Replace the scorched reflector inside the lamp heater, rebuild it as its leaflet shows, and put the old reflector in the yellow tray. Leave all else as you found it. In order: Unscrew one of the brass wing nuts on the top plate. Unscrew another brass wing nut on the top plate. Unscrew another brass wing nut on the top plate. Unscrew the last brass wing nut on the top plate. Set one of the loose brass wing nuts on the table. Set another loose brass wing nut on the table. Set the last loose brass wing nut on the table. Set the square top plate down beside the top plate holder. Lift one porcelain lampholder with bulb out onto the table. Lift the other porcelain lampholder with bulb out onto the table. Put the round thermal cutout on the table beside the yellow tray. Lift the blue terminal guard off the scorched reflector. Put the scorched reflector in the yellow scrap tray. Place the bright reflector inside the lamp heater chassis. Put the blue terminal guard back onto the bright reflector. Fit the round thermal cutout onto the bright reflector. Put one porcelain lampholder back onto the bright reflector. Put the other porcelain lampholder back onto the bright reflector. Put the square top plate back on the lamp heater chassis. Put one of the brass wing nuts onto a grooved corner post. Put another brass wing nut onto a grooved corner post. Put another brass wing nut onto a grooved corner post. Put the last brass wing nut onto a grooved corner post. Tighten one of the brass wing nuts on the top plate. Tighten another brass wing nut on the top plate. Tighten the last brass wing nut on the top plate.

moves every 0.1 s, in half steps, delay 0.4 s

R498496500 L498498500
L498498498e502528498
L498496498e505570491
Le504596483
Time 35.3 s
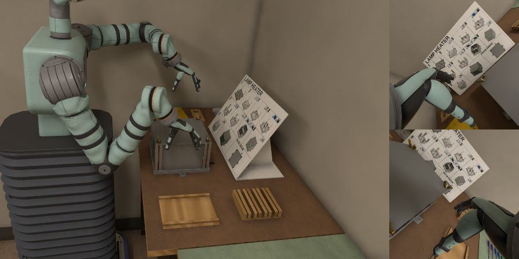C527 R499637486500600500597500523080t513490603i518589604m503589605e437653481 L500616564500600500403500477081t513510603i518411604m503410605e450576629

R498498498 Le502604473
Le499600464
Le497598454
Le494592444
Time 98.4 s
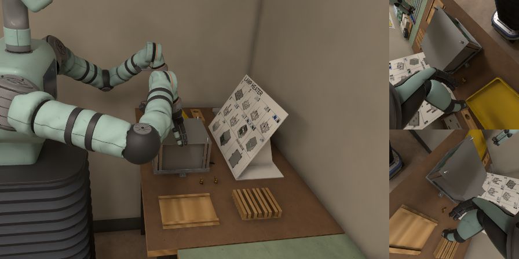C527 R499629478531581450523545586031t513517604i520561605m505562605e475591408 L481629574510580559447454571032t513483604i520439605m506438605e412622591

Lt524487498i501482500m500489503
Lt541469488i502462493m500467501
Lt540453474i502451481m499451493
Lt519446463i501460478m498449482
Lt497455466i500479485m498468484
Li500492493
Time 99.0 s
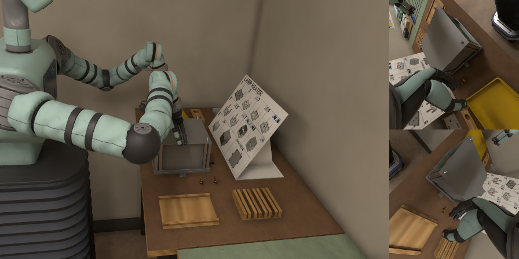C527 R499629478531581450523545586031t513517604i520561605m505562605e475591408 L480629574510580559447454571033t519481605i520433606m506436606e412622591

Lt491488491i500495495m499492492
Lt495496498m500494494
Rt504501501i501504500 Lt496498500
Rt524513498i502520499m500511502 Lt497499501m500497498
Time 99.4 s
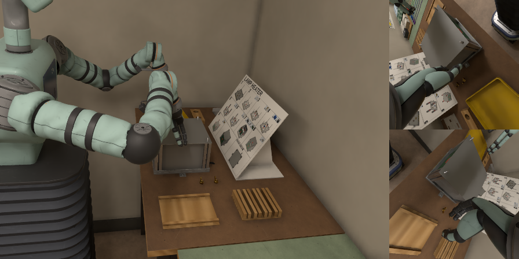C527 R499629478531581450523545586031t513517604i520561605m505562605e475591408 L480629574510580559447454571031t558426571i522384586m504380594e412622591

Rt541531488i502538493m500532501
Rt540547473i502546484m499549493 Lt499500500
Rt519554463i501536481m498551482 Lm500500499
Rt495546466i500521485m498532484 Lm500501500
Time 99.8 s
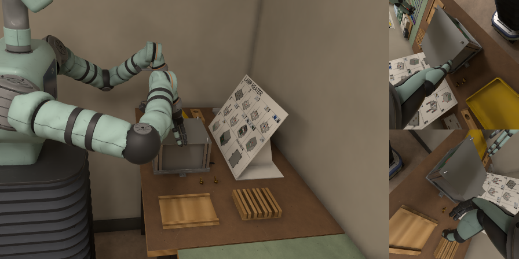C527 R499629478531581450523545586032t513517604i520562605m505562605e475591408 L480629574510580559447454571025t549414562i522380582m504372587e412622591

Rt491526480m499515490
Rt489512492i500507493m500508493 Lm500501500
Rt493504499m500506494 Lm500501500
R498508499t495502500m500505495 L497508497m500501500
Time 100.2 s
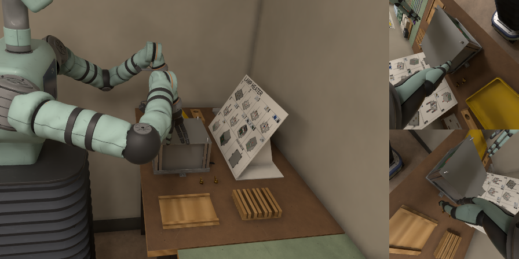C527 R499629478531581450523545586036t560559583i522608593m505608601e475591408 L480629574510580559447454571025t546413563i522379581m504371586e412622591

R497528501 L498530495m500496495
R497542501 L498542495
R497544501 L498542495
R497530503 L499530493e493530477
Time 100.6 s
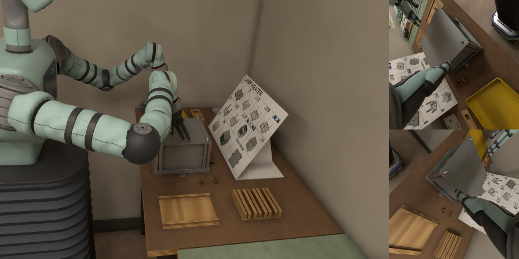C527 R499629478531581450523545586024t549586563i522619583m504626588e475591408 L480629574510580559447454571023t547413563i522379581m504375590e412622591

R495512507 L499510488e501518483
R496500509 L499500487m500501500
R496496509 L501496487m500497497
R496496509 L501496487
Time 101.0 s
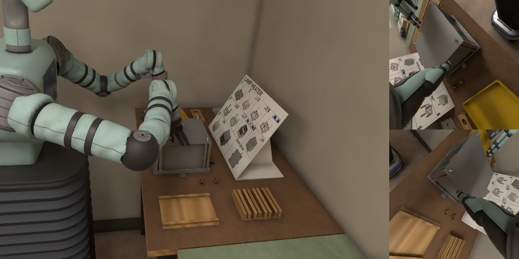C527 R499637478531581450524545586025t546587563i522621581m504629586e474597408 L480637573510580559447454571024t547413563i522379581m504374589e409629587

R495496511 L499496487i500499499
R496494509 L499494488498502499500i501499499m500500499
R497490507500498500500 L500490491i502497496m500498497
R496488505 L499486493i502495493
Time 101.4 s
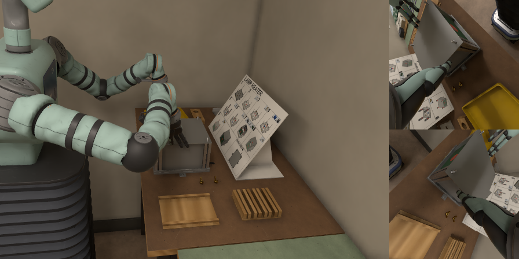C527 R498639480531581450523545586025t546587563i522620581m504629586e474598410 L481639571510580559447454571023t547413563i522379582m504375591e410631585

R495484502 L498484495i502494493m500496494
R495480502i501504496 L498480495m500495494
R495474502m501504495 L498474495498500499500m500495493
R495470502 L498470495i501495494m500495493
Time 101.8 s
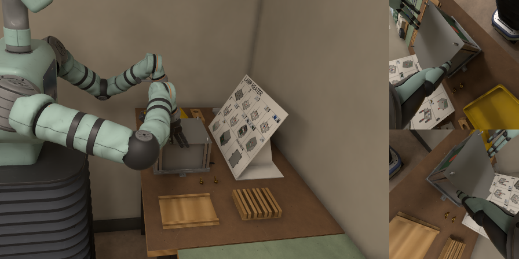C527 R498639482531580449524545586021t546587563i522617585m503625589e475597412 L481639570510580559447454571021t547413563i521384586m504375590e410630585

R496464500i501505494m501505494 L498464495m500496493
R497458501m501507492 L498458495i501495494m500495492e515474511
R496456500i501505493m501508491 L498454495i501494492m500495492e517472512
R496464500 L498462495i501493491m500495491
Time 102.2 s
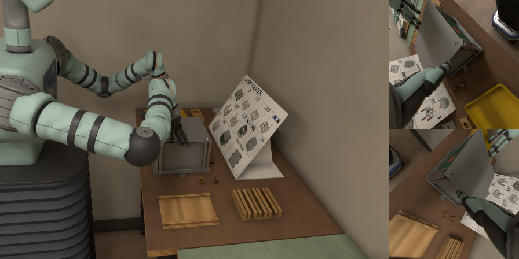C527 R498636482531580449524546586021t546587563i522618585m503625590e475595412 L481636570510580559447454571022t547413563i522383585m504374589e412628587

R495478502i502505493m501507491 L496478494i501493491m500495491
Rm501507492 L497488492m500495491
R497492503 L499492493m500494490
Ri502505492m501508490 Li502494493m500492488
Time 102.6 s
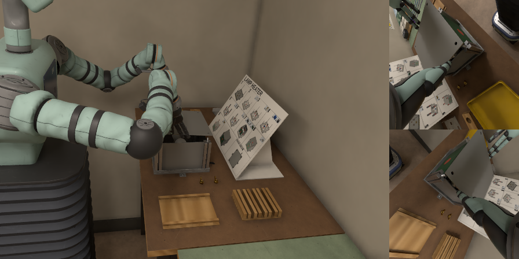C527 R498628481531580449524546586023t546587563i522619583m504627588e476590411 L481628570510580559447454571022t547413563i522383585m504374589e414621590

Ri502505492 Li502494493m500493492
Ri502505491 Li502494493m500491488
Ri502505491m501508490 Li502495493m500493493
Ri502505491m501508489
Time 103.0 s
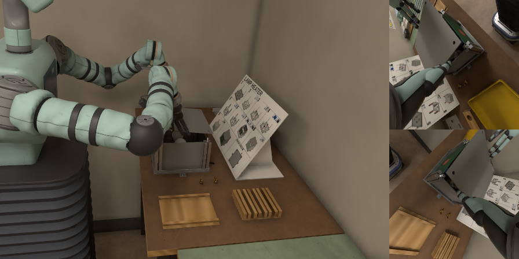C527 R498626481531580448524546585023t546587563i522619583m504627588e476588411 L481626570509580559446454571023t547413563i522381582m504374586e415619591

R494492493i502505490 L499492478m500494494
R496492465m501507490 L500492450i502497496
R498494440i501506489m501508488e487510444 L503492425i502498496m500492491e534494478
R500494430i501506489e482512435 L503492414e539494471
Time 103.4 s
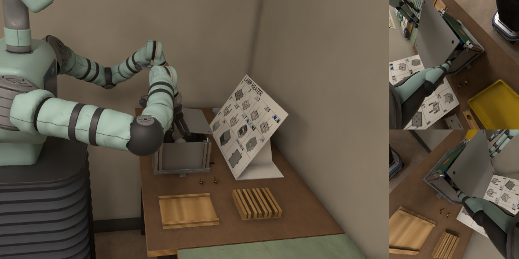C527 R498626481531580448524546585023t546587563i522620583m504627588e476588411 L481626571509580559446454570025t547413563i522378580m504373585e415619591

R501494428i501507489m501505493e480506437 L503492414i502495493m501492491e539486476
R501494433i501508488m501504493e477502438 L502492416i503493491m501493492e539474482
R500492435i501510489m501504493e474502440 L501492418i503494491m502493492
R500492436m501504492e471502441 L500492419i503493490m502493492
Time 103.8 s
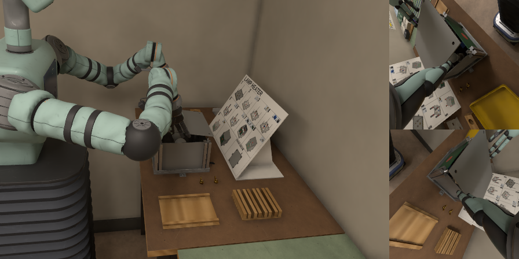C527 R499626474531580448524546586023t546587563i523617583m504629585e475589404 L482626563509580560446454570023t547413563i522380583m503374587e418618590

R498494436i501510489m501504493e468500442 L501494418i503492489
R499494434i501509488m501503493e466498443 L502492416m502493491
R500494435i501507490e464496447 L502490416i503491489m502493491
R500494435i502507491m501504491e461496450 L502492416
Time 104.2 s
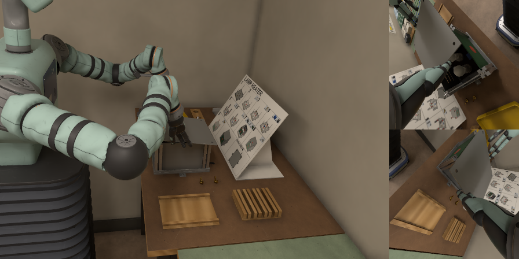C527 R500626457531580449524546586024t546587563i522618581m504631584e469589389 L483626547509579560446453570023t547413563i522382583m503373587e426613586

R500492436m501505490 L499492417m502492491
R497492437 L499490417
R497494437i503506491m501506491 L501492418i502492489
R500494436m501507492 L501492418m501493490e530498437
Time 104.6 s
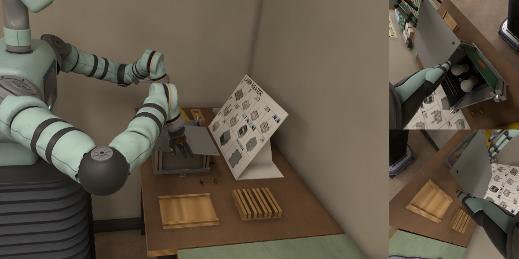C527 R502626441531580449524546586024t546587563i521620581m504629585e461588375 L484626531509579560446453570024t547413563i523381582m504373587e435610577

R501494437i503506492 L499492417e526500435
R501494439 L499492419i501492488m501493490e523498434
R498498440502498501500m501507493 L500496421m501492489e516504433
R498512445i503504494 L500510426e507518435
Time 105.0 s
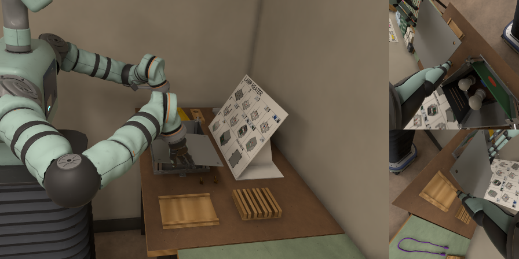C527 R503626425531580449524546586024t546587563i522621580m504627584e451586364 L486626515509579560446453570024t547413563i523380582m504372587e443606567

R497530457m501507493 L499528438m501495493e498532445
R496548479i504504494 L496548459m502494491e490536469
R497560497m501506494 L494560478m502493490e487534490
R497564507i503504494m500506493 L496564489m502492489e483538499
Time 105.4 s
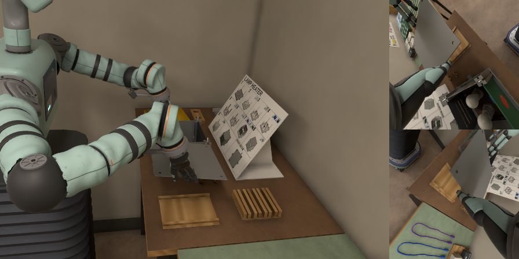C527 R504626409530580448524546586025t546587563i522622579m504628584e440582356 L487627499508579560446453570025t547413563i523379581m504371587e448605553

R493568510 L496566494e479544497
R493568512 L494564493i502494490e476544496
R493566512i502505493m500503495 L495564491
R493564510m500503496 L495564491i502495491
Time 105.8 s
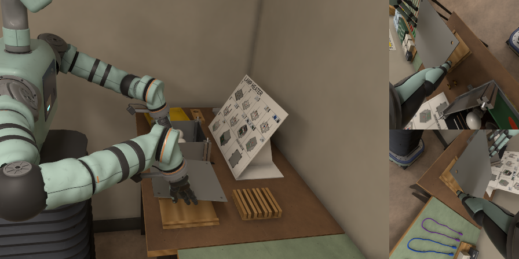C527 R505637401530580448524546585025t546587563i523621580m505629585e436584354 L487638491509579560446453570025t547413563i522379581m504372586e447611547

R495554511i502506493m499506491 L494554493i502495491
R495534511m499503495 L496532494i502496492
R496516509i501506492m499506491 L498516495i502496492m502494491
R497510507m499503495 L496512494i502496492
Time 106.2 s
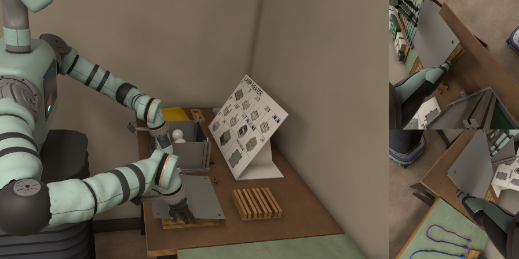C527 R505653401530580448524546585024t546587563i523619582m504629586e436594355 L488653491509580560446453570027t547413563i523378579m503370585e442620546

R497512507m499506490 L496510494i501497492
R497512507i501506492m499503494 L498510495
R498508505i501507491m499506490 L497508497i501496490m501495491
R498500499m500503494 L497500503i500496492m502495492
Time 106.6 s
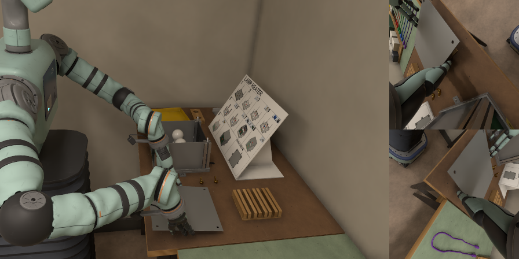C527 R505663401530580448524546585024t546587563i523620582m504629586e436600356 L488663491509580560446453570027t547413563i523377579m504370585e440624546

R498496495m500505491 L494496508i500496493m501496493
R500494491i500505493m500503494 L494494515
R499492487m501500499 L495494517i500498497
R500488485i499502497m501498503 L495492517i500501504m500499499
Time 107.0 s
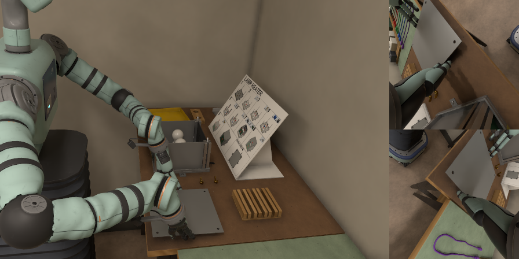C527 R505667400530580448524546585025t546587563i523620582m503630585e435602356 L488667491509580560446454570026t547413563i523379578m504369583e439625546

R500480489i499498502m501498503 L495482515i499503507m499503505
R498462495i499495506m500499501 L496462509i499503508m499504507
R498444499i499495506 L498442504
R497432501i500497504 L497428501i500502503m500503505
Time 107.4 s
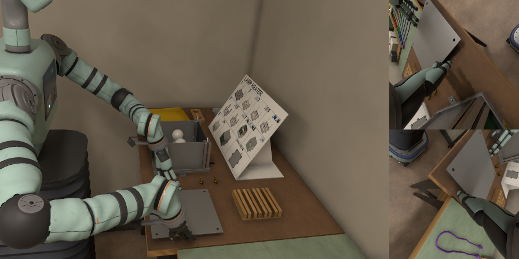C527 R506666397531580449523545586029t546587563i524626575m503632582e434601355 L487666493510581558447455571030t547413563i523375571m505365576e438625549

R498422504500502500500 L497414501i500502503m500503504
R499416513502504501500 L497404501
R499416528506510501500 L499400506500496500500
R500432546511518500500 L501402513496490498500
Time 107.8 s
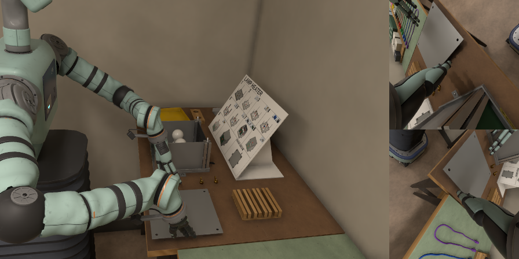C527 R506659396531581450523545586026t546587563i522622579m504629586e434595354 L486659495510581558447455572028t547413563i523377579m504368582e439623552

R499452561513524499500 L503416523491484496500
R500470570516526498500 L505444533486476496500e505472528
R500478574518526499500 L506470540485472495500
R500484574518528499500 L507486543484470493500
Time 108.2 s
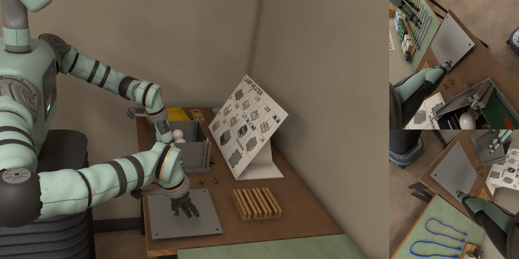C527 R506642399529582450526543586025t546587563i523621581m504629585e435586353 L486639495510581558446456572025t547413563i523379581m504371586e445612553

R498486574518528499500 L508492541484470493500
R498488574518528499500 L506498542484470493500
R498488574518528499500 L506500542484470493500
R498488574518528499500 L506504542484470493500e476522529
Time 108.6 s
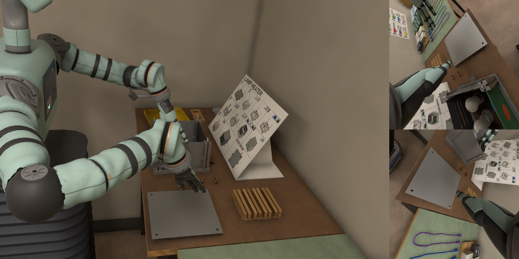C527 R506635413520587455543533584025t546587563i523621581m504629585e442587357 L488627502504586551433464565025t547413563i523379582m504371586e447605559

R498486574518526499500 L506502540484470493500e475524526
R496486573518526499500 L506502542484470493500
R496488573518528499500 L504502541484470493500
R498488574518528499500e537520551 L504504541484470493500
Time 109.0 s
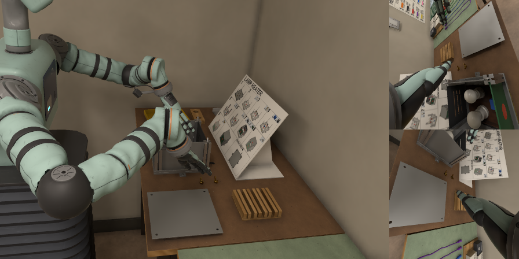C527 R506633430511593464561522576025t546587563i523621581m504629585e451591364 L490627510498592540418476552025t547413563i523379582m504371586e443607567

R499488572518528499500e534520552 L504504541484472493500
R499486572518528499500 L506502542484472493500
R497486571518528499500 L506502540484470493500
R497488571518528499500 L505504539484470493500
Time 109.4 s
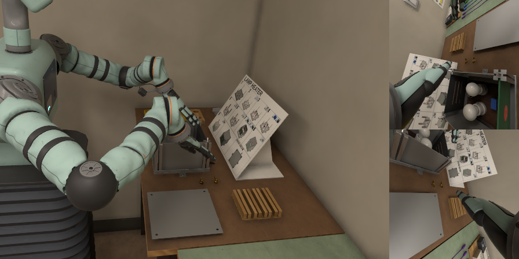C527 R506631446505597475576513564025t546587563i523621581m504629585e459594374 L491628519496596527407487534025t547413563i523379582m504371586e437611574

R496490568518526499500 L505502539485472494500
R496488564516524498500 L504502537485472494500
R497490551512520499500 L502502529487478494500
R499494528507510499500 L499500517493488497500
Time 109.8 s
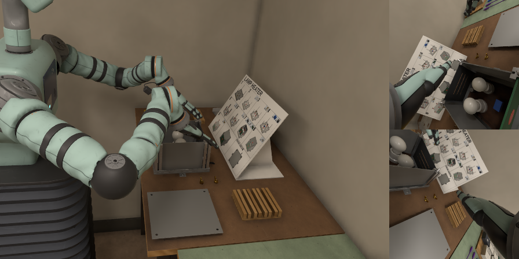C527 R506629462501599487588505547025t546587563i523621581m504629585e466597386 L493629527497599513401495513025t547413563i523379582m504371586e431615579

R499496508 L498498504
R496496498503500499500
hold
hold
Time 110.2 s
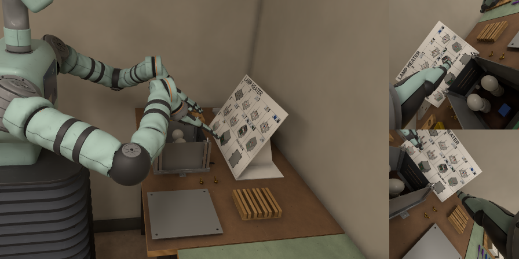C527 R506627477500600498595501530025t546587563i523621581m504629585e471597397 L494630535500600501400500493025t547413563i523379582m504371586e426618583

hold
hold
hold
R497498501 L497498501
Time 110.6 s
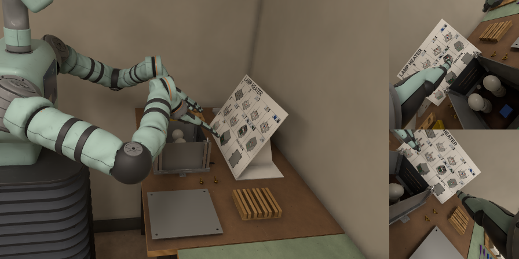C527 R506627478500600500596500529025t546587563i523621581m504629585e471598398 L494631536500600500400500492025t547413563i523379582m504371586e425618584

hold
hold
hold
Lt506504502i500503503m500501501
Lt518522514i499511511m500508508
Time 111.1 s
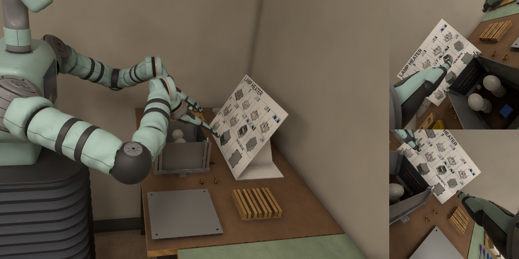C527 R506627478500600500596500529025t546587563i523621581m504629585e471598398 L494631536500600500400500492025t547413563i523379582m504371586e425618584

Lt515548529i498522518m501521515
R498496499 Lt491570539i498524517m501533517
Lt453579529i499518511m501531511
Lt452556515i499513506m501520505
Lt465533501
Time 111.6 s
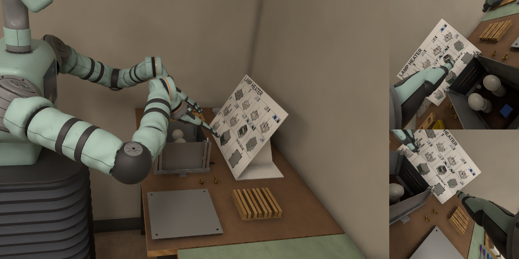C527 R506627478500600500596500529025t546587563i523621581m504629585e471598398 L494631536500600500400500492030t558423569i522385588m504376590e425618584

hold
Lt494506498
hold
Rt505497501i500498503m500499501
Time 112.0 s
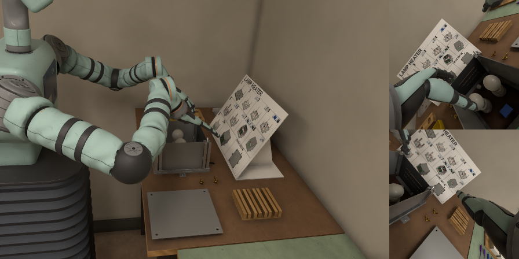C527 R506627478500600500596500529025t546587563i523621581m504629585e471598398 L494631536500600500400500492081t522502606i520408603m505409605e425618584

Rt518480512i499490511m501492507
Rt517455528i498483516m501479515
Rt495432538i498476518m502471517
Rt457421532i498477514m501472513
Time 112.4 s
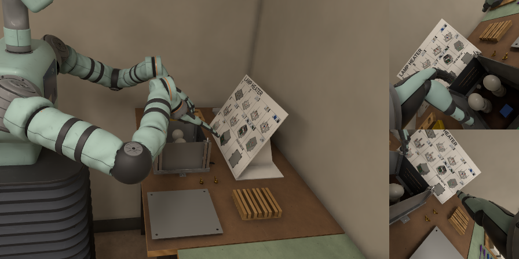C527 R506627478500600500596500529025t546587563i523621581m504629585e471598398 L494631536500600500400500492081t513510603i520411604m506411605e425618584

Rt454444518m501479506
Rt466464503
Rt486484497
Rt491492498
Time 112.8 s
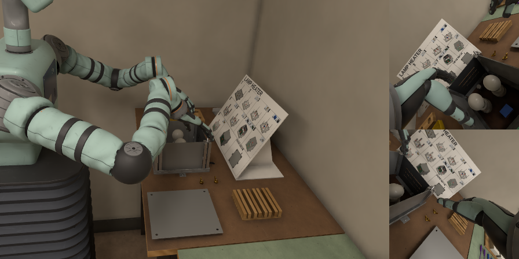C527 R506627478500600500596500529053t559538595i521601599m505605602e471598398 L494631536500600500400500492081t513511603i520411604m506411605e425618584

hold
hold
hold
hold
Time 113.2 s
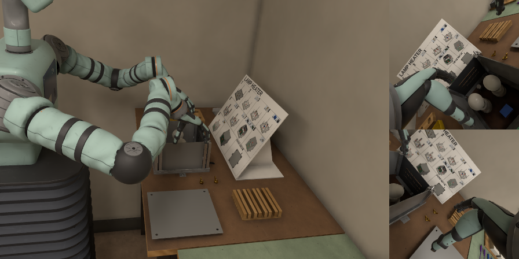C527 R506627478500600500596500529080t518491604i520590604m506590605e471598398 L494631536500600500400500492081t513511603i520411604m506411605e425618584

hold
hold
hold
hold
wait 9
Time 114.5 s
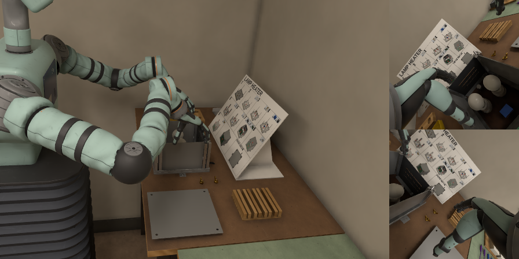C527 R506627478500600500596500529080t513489603i520590604m506590605e471598398 L494631536500600500400500492081t513511603i520411604m506411605e425618584

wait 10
L498530499t500494501i500504501m500502500
L498564499500498500500t500490502i500510502m500507500
L497582501m500510500
L497588501t500494501i500507501m500505500
L498584499t500497500m500505500
L498572499t500495500m500502500
L496556498t500500499
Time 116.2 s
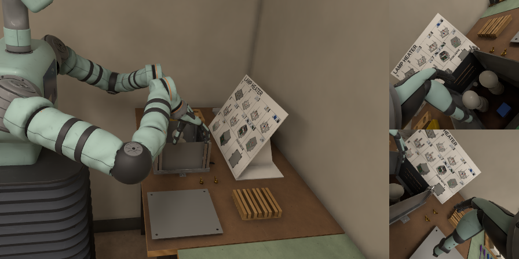C527 R506627478500600500596500529080t513489603i520590604m506590605e471598398 L495640536500600500400500491076t513504604i520417605m505415605e422622583

L496542498t500496500i500502500m500503500
L498524499t500502500i500500499m500501500
L498506499t500501500
Li500499500
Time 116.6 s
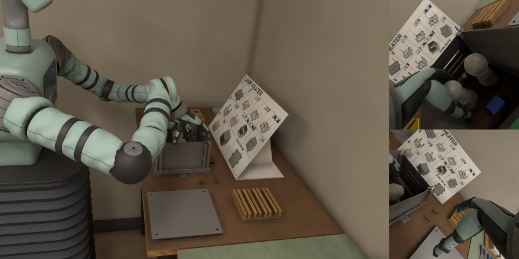C527 R506627478500600500596500529080t513489603i520590604m506590605e471598398 L495658536500600500400500491065t513499605i520422606m505421605e416630581

hold
Lt500497500i500505500m500503500
Lt500495500i500505500m500505500
Lt500495500i500505500m500505500
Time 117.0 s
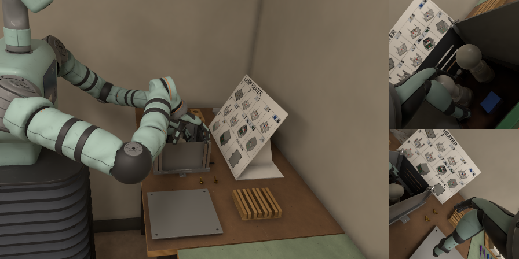C527 R506627478500600500596500529080t513489603i520590604m506590605e471598398 L494663536500600500400500491065t513500604i520422605m505422605e414632580

Lt500495500i500506500m500505500
Lt500495500m500505500
Lt500495500i500505500m500505500
Lt500495500i500505500m500505500
Lt500496500i500505500m500505500
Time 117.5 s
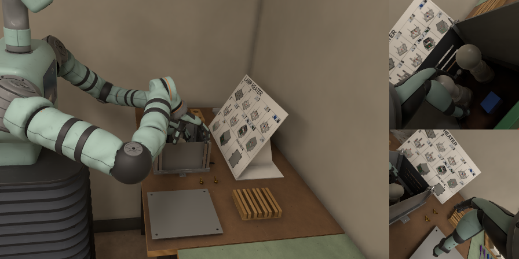C527 R506627478500600500596500529080t513489603i520590604m506590605e471598398 L494663536500600500400500491056t513495604i520427605m505426605e414632580

Lt500496500i500505500m500505500
Lt500496500i500505500m500505500
Lt500496500i500505500m500505500
L498498499t500496500i500505500m500505500
